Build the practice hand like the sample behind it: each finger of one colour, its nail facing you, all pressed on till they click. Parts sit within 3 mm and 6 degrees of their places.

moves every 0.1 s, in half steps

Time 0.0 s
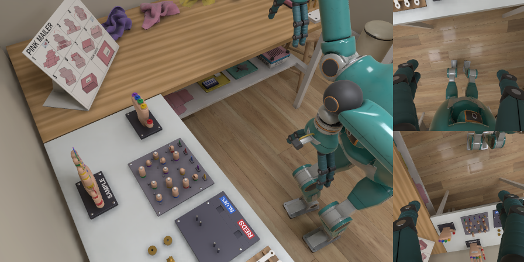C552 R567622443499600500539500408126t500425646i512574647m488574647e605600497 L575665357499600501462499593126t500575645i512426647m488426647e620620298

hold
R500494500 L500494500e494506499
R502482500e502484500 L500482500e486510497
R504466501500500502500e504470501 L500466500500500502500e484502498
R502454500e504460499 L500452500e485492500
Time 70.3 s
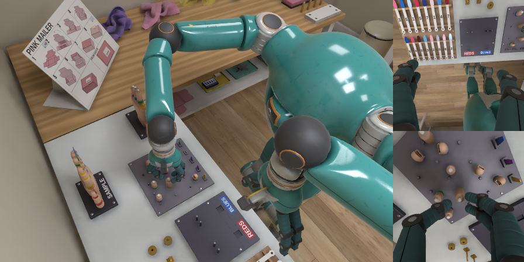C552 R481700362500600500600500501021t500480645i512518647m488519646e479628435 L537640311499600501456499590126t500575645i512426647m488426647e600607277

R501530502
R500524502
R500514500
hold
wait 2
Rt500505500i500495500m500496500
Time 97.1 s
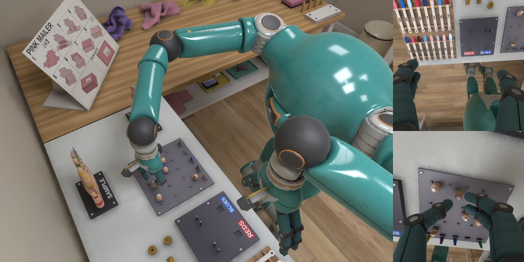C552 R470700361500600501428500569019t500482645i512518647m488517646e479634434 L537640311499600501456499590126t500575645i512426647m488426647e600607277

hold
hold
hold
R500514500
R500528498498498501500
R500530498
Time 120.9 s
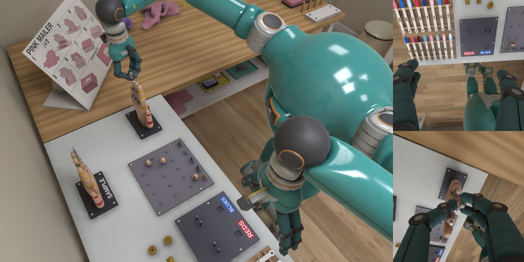C552 R447665437504600506555493583002t500491644i512511646m488510646e489614493 L537640310499600501456499590126t500575645i512426647m488426647e600607277

R500526500
R500510500
hold
hold
R499502498502498499500t500531480m500472483
R497504497507498498500
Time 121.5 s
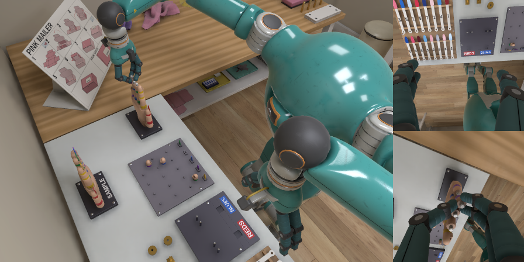C552 R447667437505600506555492583002t500491644i512511646m488509646e488615493 L537640311499600501456499590126t500575645i512426647m488426647e600607277

R497508497511500497500
R497508497513500497500
R499510498509500498500
R500514498504500499500
R500514500
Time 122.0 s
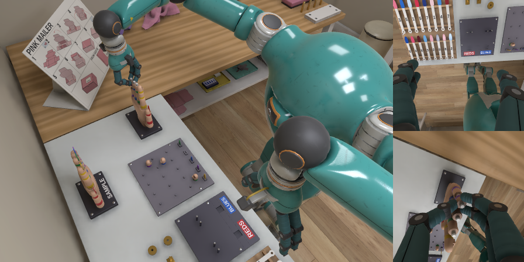C552 R447670437507599515555484582002t500491644i512511646m488509646e486616489 L537640310499600501456499590126t500575645i512426647m488426647e600607277

R500512500
R500510500t500531481i500469481
R500510500
hold
hold
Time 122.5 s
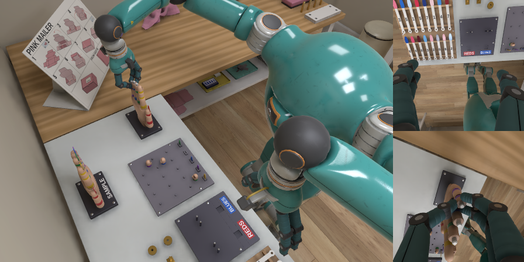C552 R447672437507599515555484582002t500491644i512511646m488509646e485617489 L537640311499600501456499590126t500575645i512426647m488426647e600607277

hold
R500510500
R500520500
R500524500
R500530500
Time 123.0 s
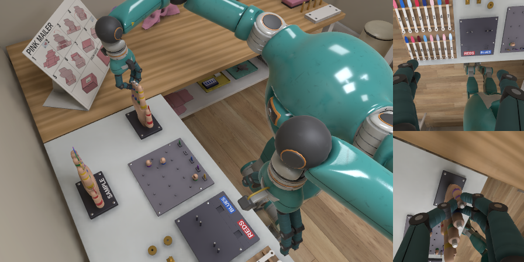C552 R447673437506599515555484582002t500491644i512511646m488509646e485618489 L537640311499600501456499590126t500575645i512426647m488426647e600607277

R500530500t500533477i500471484m500473485
R500528500
R500518500
R500508502
R502500500
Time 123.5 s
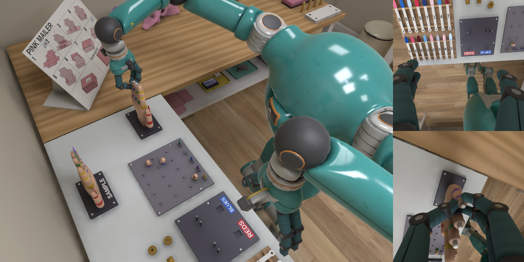C552 R447673436507599515554484582002t500492643i512512646m488510646e485618489 L537640310499600501456499590126t500575645i512426647m488426647e600607277

R502494500e504488501
Re504488501
hold
hold
R500496500t500517491i500484493m500485493
Rt500501500i500499500m500499500
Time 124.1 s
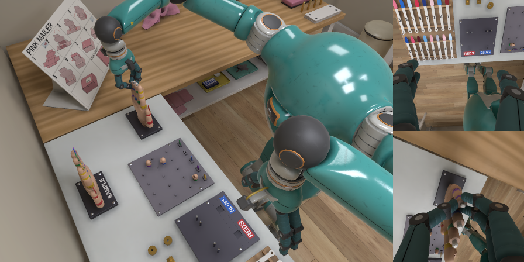C552 R447673437507599515554484582003t500491643i512512647m488510646e486617489 L537640311499600501456499590126t500575645i512426647m488426647e600607277

R500482500t500499500i500501500m500501500
R500464500500498500500t500498500i500503500m500502500
R501442494498486500500t500498499i500503499m500503499
R505434487495472495500t500494501i500504500m500506500
R514436460492452492500t500494501i500503500
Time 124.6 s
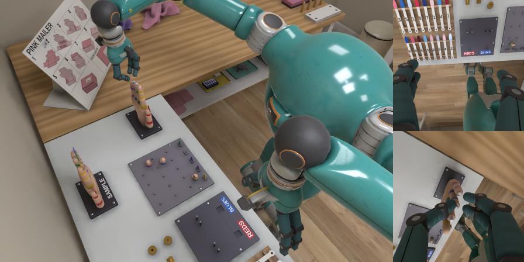C552 R448660434507599513541485590012t500487644i512516647m488515646e486614488 L537640311499600501456499590126t500575645i512426647m488426647e600607277

R520448435490432491500t500494501
R524476421488424491500t500496501
R524500421488424491500
R524516428487422493500m500501500
R523524432485420494500e489510470
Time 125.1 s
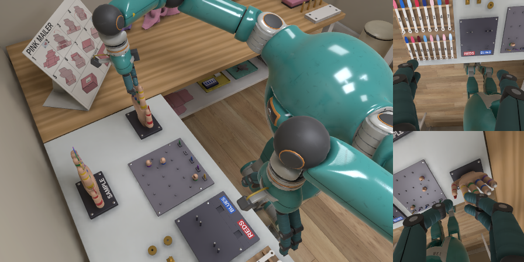C552 R454657414507600506470496595018t500482645i512518647m488517646e482613477 L537640310499600501456499590126t500575645i512426647m488426647e600607277

R520532435485422494500t500499500e489512470
R519534439487422495500
R518540443486422497500
R517544442486422499500
R518550445485420500500
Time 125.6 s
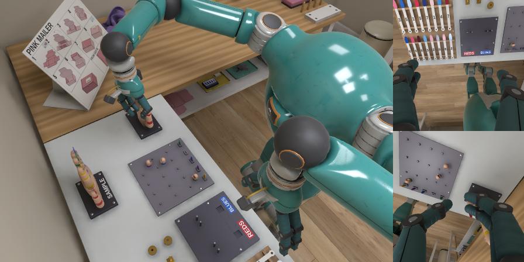C552 R459668397507600499413507549019t500481645i512518647m488518646e479619468 L537640311499600501456499590126t500575645i512426647m488426647e600607277

R518554447485420500500
R517562451487422503500
R516570452487422503500e493536480
R515584458487424503500e493542480
R511592466488432505500e495548486
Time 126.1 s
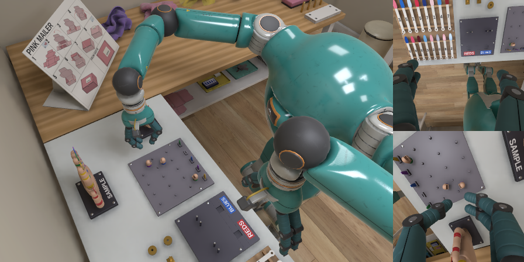C552 R464688384507599492402505478020t500481645i512518647m488518646e477630462 L537640310499600501456499590126t500575645i512426647m488426647e600607277

R505586481491454504500e498544493
R501574494496478501500
R500556500498492500500
R500536500
R500518500
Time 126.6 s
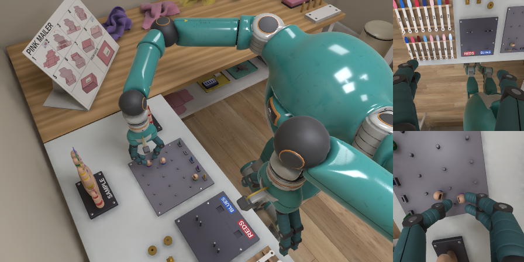C552 R464703382508599490407503463020t500481645i512518647m488518646e476639460 L537640311499600501456499590126t500575645i512426647m488426647e600607277

hold
hold
R498514501i500499500
R495526503i500499500m500499500
R498530501500498502500i500499500
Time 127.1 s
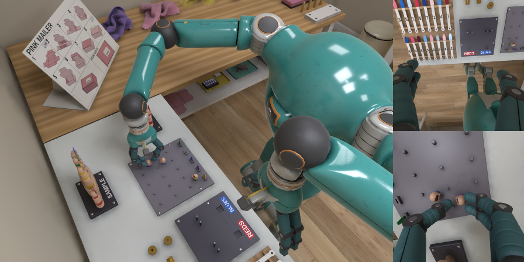C552 R463707383507599490407503463019t500481645i512517647m488518646e476641460 L537640311499600501456499590126t500575645i512426647m488426647e600607277

R500524500500498502500i500501500
R500514500
hold
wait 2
Rt500504500i500495500m500496500
hold
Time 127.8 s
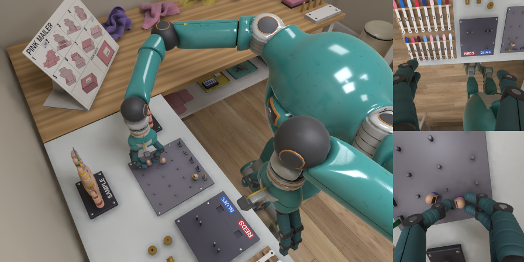C552 R463710383507599490407502462018t500482645i512517647m488516646e476642460 L537640311499600501456499590126t500575645i512426647m488426647e600607277

Rt500504500i500495500m500496500
Rt500504500i500494499m500496500
Rt500504500m500496500
Rt500499500i500499500m500495500
Rt500506497i500495498m500496498
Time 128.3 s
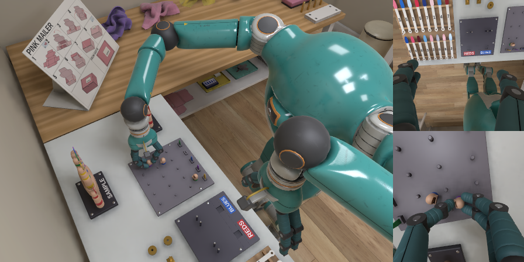C552 R463710382507599490407502462010t500485646i512512647m488512647e476642460 L537640311499600501456499590126t500575645i512426647m488426647e600607277

Rt500521489i500483492m500486493
Rt500528484i500478489m500481490
Rt500525486
R500494500t500523487
R500480500i500479490m500482491
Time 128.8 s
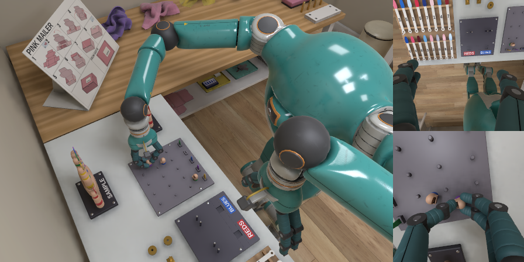C552 R463709383507599490407502462004t500489643i512511646m488509645e476642460 L537640311499600501456499590126t500575645i512426647m488426647e600607277

R500462502t500524487i500478489m500481491
R499446506m500481490
R496432516t500525486i500477488m500480490
R492422531500500502500m500480489
R489414545500498502500t500526485i500476487m500479489
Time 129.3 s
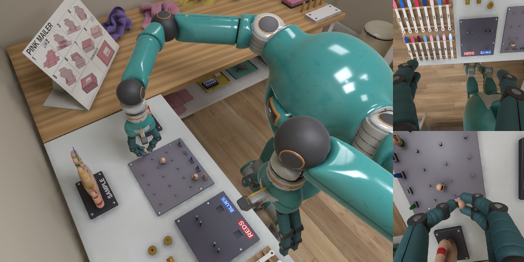C552 R462693386506599490408501462003t500489643i512511646m488509645e477634465 L537640310499600501456499590126t500575645i512426647m488426647e600607277

R486414554500498502500i500475487
R485418558499498504500t500527484m500478489
R482422562499498504500t500528483i500474486m500478488e516458551
R482424565497498503500m500477488e521460557
R481428569497498503500t500529482i500473485m500477487
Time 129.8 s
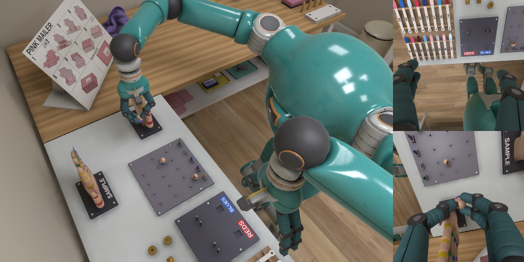C552 R458671403502599488408497460003t500490643i512511646m488509645e481623479 L537640310499600501456499590126t500575645i512426647m488426647e600607277

R480428571499498504500i500472485
R481434576500498502500t500530481i500472484m500476486
R479440577499498504500i500471483
R477446583499498504500t500531480m500475486
R476464587499498504500
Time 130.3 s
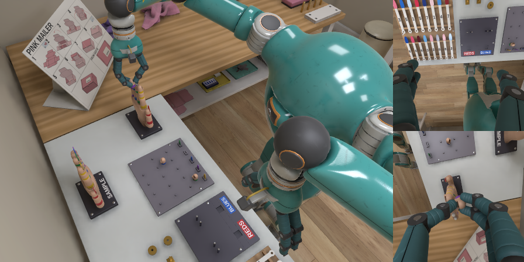C552 R452653424499599486409493458003t500490643i512511646m488508645e488617494 L537640310499600501456499590126t500575645i512426647m488426647e600607277

R476490587500498502500
R482518572500498502500
R489542543
R495548519
R496540507
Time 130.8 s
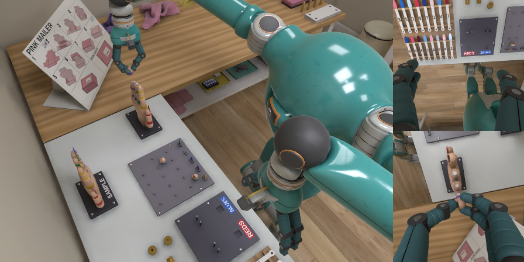C552 R448659439497599485410491457003t500490643i512511646m488508645e495618505 L537640311499600501456499590126t500575645i512426647m488426647e600607277

R500524502
R500510500
hold
hold
R500502498501500502500
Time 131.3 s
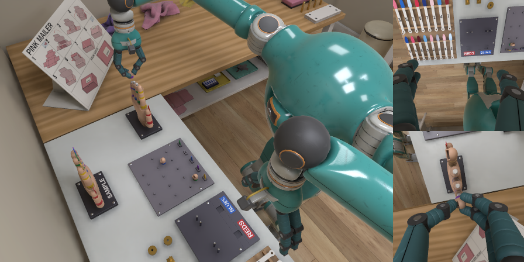C552 R448662440497599486410491457003t500490643i512511646m488508645e495619505 L537640311499600501456499590126t500575645i512426647m488426647e600607277

R501504496501502504500
R501504496502504507500t500530481i500470483
R503504497504504509500
R503504497504502509500
R501506496502502509500
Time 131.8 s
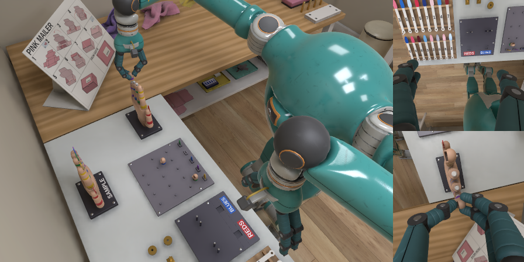C552 R448663439490599488410486459003t500490643i512511646m488508645e496619506 L537640311499600501456499590126t500575645i512426647m488426647e600607277

R500510498
R500512500501502502500e502496500
R500512500e502494500
R500510500
R500510500
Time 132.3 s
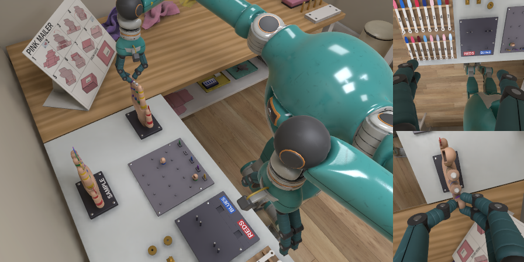C552 R448665438487599489410484460003t500490643i512511646m488508645e496618506 L537640311499600501456499590126t500575645i512426647m488426647e600607277

R500510500
R500506500
Ri500470482
hold
hold
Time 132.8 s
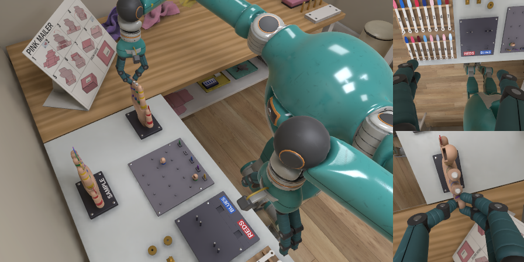C552 R448667439487599490410484460003t500490643i512511646m488508645e496618507 L537640311499600501456499590126t500575645i512426647m488426647e600607277

R500510500
R500520500
R500524500
R500530500
R499530498t500531479i500472485
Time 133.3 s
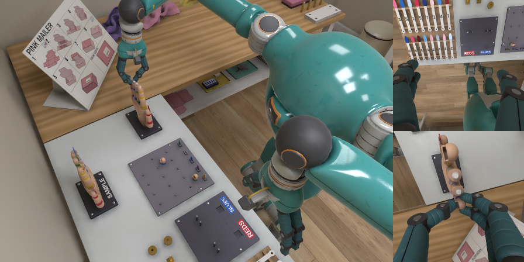C552 R448668439486598489410482460002t500490643i512511645m488508645e497619507 L537640311499600501456499590126t500575645i512426647m488426647e600607277

R498528500
R498518500
R498508500
R499502498
R499496498
